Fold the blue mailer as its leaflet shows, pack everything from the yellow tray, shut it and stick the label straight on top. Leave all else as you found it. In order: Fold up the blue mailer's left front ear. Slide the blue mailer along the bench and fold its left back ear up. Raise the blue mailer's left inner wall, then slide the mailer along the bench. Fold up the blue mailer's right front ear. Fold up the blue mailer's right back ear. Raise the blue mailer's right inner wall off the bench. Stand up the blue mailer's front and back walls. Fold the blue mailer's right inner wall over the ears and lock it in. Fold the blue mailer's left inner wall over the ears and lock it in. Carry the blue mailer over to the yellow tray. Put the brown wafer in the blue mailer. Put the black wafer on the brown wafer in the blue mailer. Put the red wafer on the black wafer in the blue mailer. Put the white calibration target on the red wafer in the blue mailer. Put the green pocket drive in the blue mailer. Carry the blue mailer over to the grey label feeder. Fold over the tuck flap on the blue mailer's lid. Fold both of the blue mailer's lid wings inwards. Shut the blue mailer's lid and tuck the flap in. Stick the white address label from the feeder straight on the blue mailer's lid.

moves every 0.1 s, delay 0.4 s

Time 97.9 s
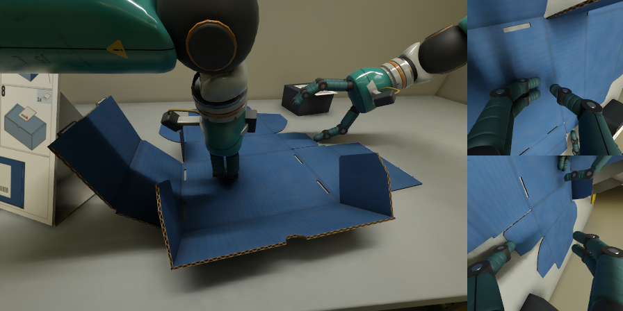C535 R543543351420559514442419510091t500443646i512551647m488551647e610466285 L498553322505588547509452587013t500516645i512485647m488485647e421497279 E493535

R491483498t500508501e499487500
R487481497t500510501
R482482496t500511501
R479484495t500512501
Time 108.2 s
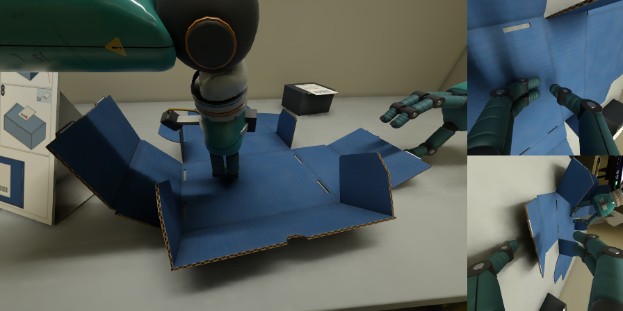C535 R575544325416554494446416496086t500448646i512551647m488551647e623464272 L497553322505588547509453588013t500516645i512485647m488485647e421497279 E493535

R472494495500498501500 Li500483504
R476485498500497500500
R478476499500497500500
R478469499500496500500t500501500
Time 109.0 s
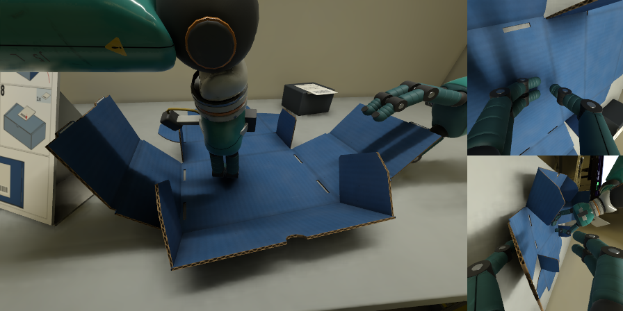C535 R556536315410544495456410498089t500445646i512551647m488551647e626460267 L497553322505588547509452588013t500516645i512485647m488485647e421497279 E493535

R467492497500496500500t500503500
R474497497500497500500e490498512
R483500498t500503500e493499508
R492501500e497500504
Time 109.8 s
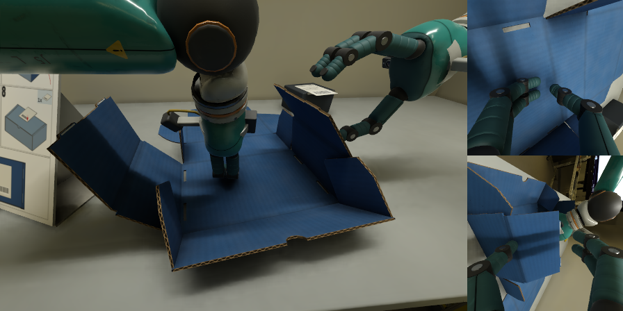C535 R532523312411544487456410494087t500447645i512551647m488551647e622454272 L497553322505588547509452587014t500516645i512485647m488485647e421497279 E493535

Rt500502500m500499500
R514502503500501501500t500509500i500491500m500491500
R535504506500503501500t500512500i500489500m500488500
R539504498504498497500i500489500m500489500
R525501481510487493500t500506500i500495500m500495500
R513499470513480490500t500494500i500499500m500499500
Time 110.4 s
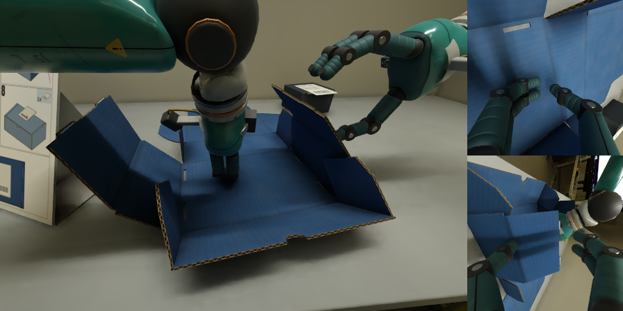C535 R532523312411544487456410494086t500448645i512551647m488551647e621454272 L497553322505588547509452588013t500516645i512485646m488485646e421497279 E493535

R511499467515478489500t500509499i500488499m500488499
R509497467515478489500t500520497i500480497m500481497
R503495468515478489500t500525495i500479496m500480496
R494492472515478489500t500495501i500507501m500508501
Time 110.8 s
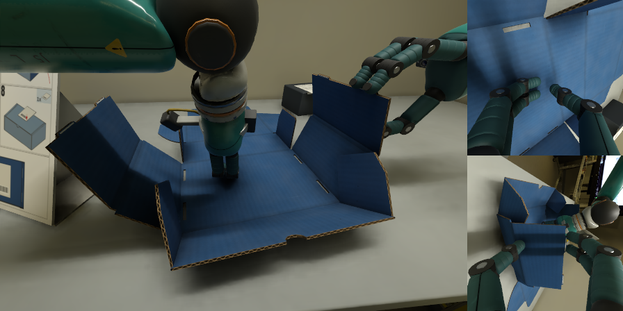C535 R545524309414549484453413484064t500459645i512541647m488540647e626453266 L497553322505588547509453588013t500516645i512485646m488485646e421497279 E493535

R484490479515478489500e494485504
R478490485514478489500m500514502e488485514
R476491487514479489500e482484520
R475496489515478489500t500498500
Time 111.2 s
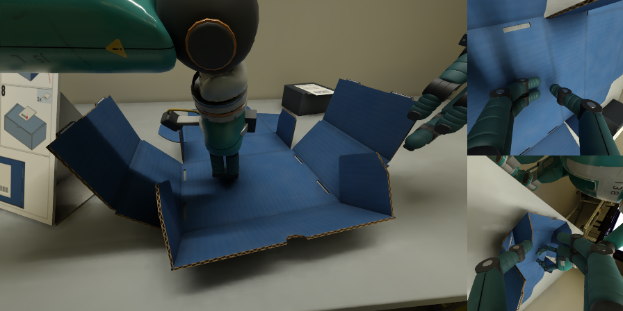C535 R549523294431567473451429449031t500475643i512524644m488524644e629447259 L497553322505588547509452588013t500516645i512485646m488485646e421497279 E493535

R474503492515478490500 Lm500483505
R475511495514479490500
R477518498515479489500
R483523502515479490500
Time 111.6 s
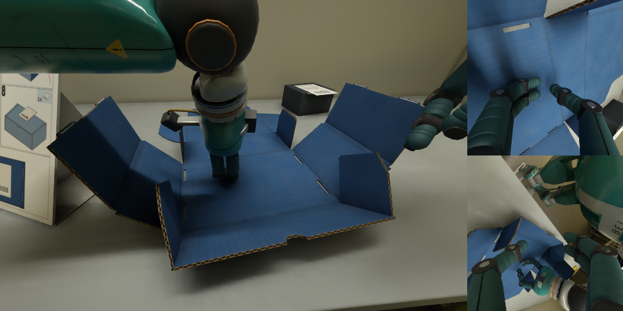C535 R541519286454584471462451421057t500462645i512537647m488537647e624441263 L498553322505588547509453588013t500516645i512486646m488485646e421497279 E493535

R489528504515479490500
R495531506515479490500
R499533507515478489500e458503524
R501524506511484492500e469503516
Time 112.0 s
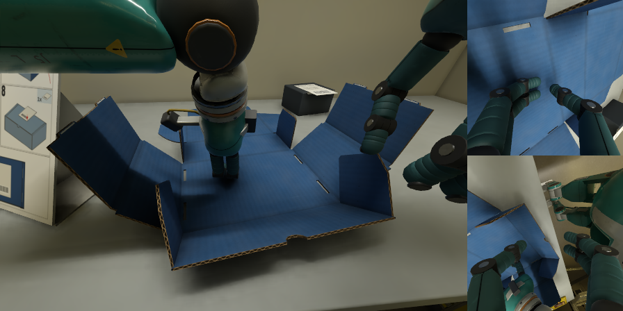C535 R531523283477595480485477404059t500462645i512538647m488538646e609435278 L497553322505588547509453588013t500516645i512485646m488485646e421497279 E493535

R500511503505493497500
hold
hold
Li500483505
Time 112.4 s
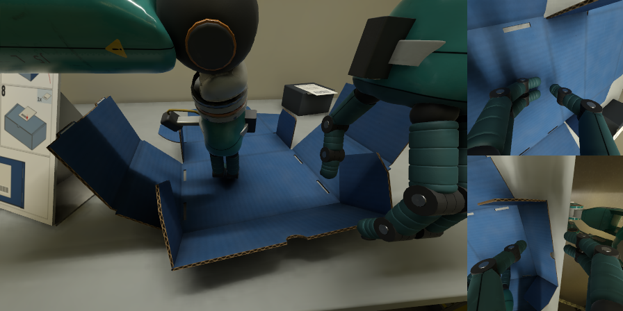C535 R528537286496600498516499401059t500462645i512538647m488538646e591435289 L497553322505588547509453588013t500516645i512485646m488485647e421497279 E493535

hold
R501504501501500500500t500505500i500495500m500495500
R501516498504500501500
R500525495505500501500t500505500i500495500m500495500
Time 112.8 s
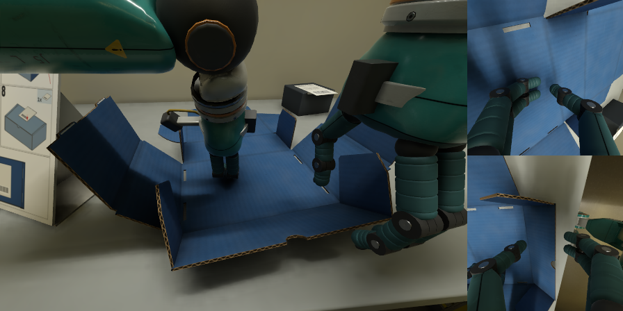C535 R528539286499600503522503403059t500462645i512538647m488538646e587435291 L497553322505588547509452588013t500516645i512485646m488485647e421497279 E493535

R499520497503501501500t500505500i500495500m500495500 Li500483504
R499511502t500505500i500495500m500495500
R499505508501500500500t500505500i500494500m500495500
R498502511500500500500t500505500i500494500m500495500e496497500
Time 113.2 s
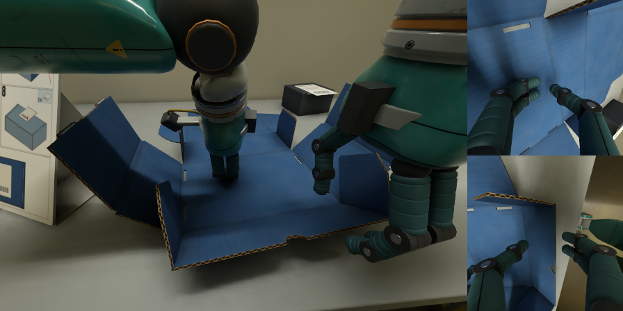C535 R528544286498600506522507403051t500465645i512534647m488534647e587438292 L497553322505588547509452587013t500516645i512485647m488485647e421497279 E493535

R498498511498500499500t500505500i500494500m500495500
R498496511495500499500t500505500i500494500m500495500
R497499514492500499500t500505500i500494500m500495500 Lm500483504
R496501518490500498500t500505500i500500499m500495500
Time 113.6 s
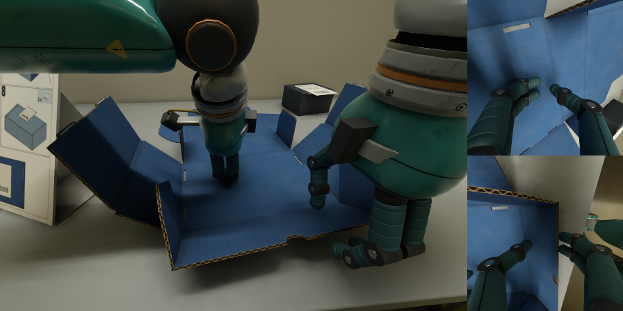C535 R527548287498600509521509403040t500471646i512528647m488529647e585443295 L497553322505588547509452588013t500516645i512486647m488486647e421497279 E493535

R496503519489499497500t500505500m500495500
R496503519489499498500t500505500i500501500m500501500
R496503515489500498500t500505500m500501500
R498502511490500498500t500505500
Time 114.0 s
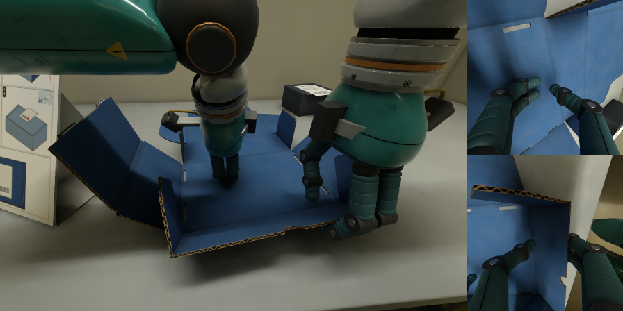C535 R526548292500600500521500402028t500477645i512522647m488523647e584441294 L497553322505588547509452587013t500516645i512485647m488485647e421497279 E493535

R498502508492500498500t500505500
R499502506493500498500t500505500
R499502505492500498500t500505500
R500501504492500498500t500505500
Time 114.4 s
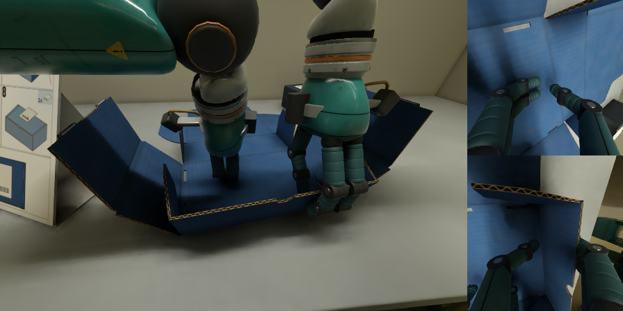C535 R525548298504599483522483404023t500484645i512524647m488524647e581445296 L497553322505588547509452587013t500516645i512486647m488486647e421497279 E493535

R500501503491500498500t500505500
R500501502491500498500t500501499i500498499
R500502502491500498500t500505497i500493498m500493498
R500502502491500498500t500512493i500487496m500487496
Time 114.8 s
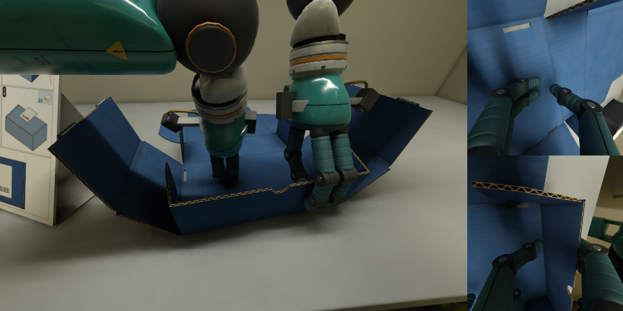C535 R525549300506596472521471407017t500490645i512524647m488524647e579449298 L497553322505588547509452587013t500516645i512486647m488486647e421497279 E493535

R500501502493500499500t500519489i500482494m500482494
R500502502495500499500i500484494m500484494
R499506502t500512494i500485495m500485495
R500508502 Li500483503
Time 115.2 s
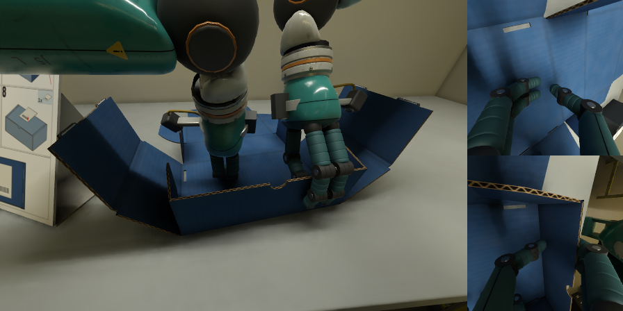C535 R525549300509591459520458411009t500495644i512521646m488521646e577454300 L497553322505588547509452587013t500516645i512486647m488486647e421497279 E493535

R500508501i500485495
Rt500509495i500484494m500484494
Ri500483494 Lm500482504
hold
